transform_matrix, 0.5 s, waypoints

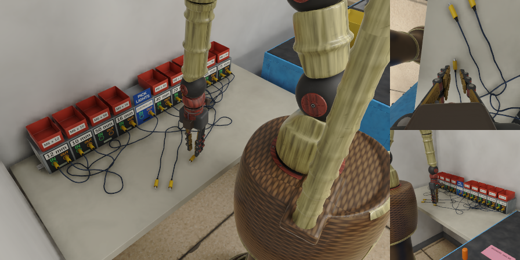R 426 -56 53, 0 1 -100, 100 6 0, 26. Base. Camera -44 602 883, 43 -60 -68, -82 -57 -2
matrix: -0.063 0.998 0.001 0.426 0.998 0.063 0.013 -0.056 0.013 0.002 -1.000 0.053; gripper: 0.026
base: 0.000 0.000 0.000

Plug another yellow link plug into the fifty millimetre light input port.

matrix: -0.071 0.997 0.001 0.426 0.997 0.071 0.024 -0.055 0.023 0.003 -1.000 0.020; gripper: 0.000
